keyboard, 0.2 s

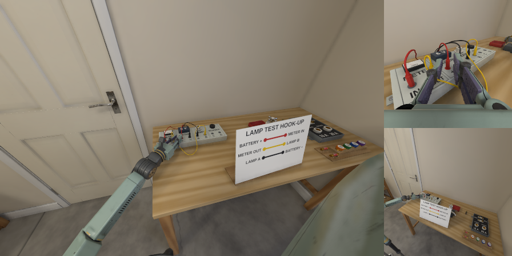R -84 473 553, 44 8 89, 90 0 -44, 24. Base. Head -33 36. Camera 553, 0 59 81, 100 0 0

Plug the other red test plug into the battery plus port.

> a9 r28 s15
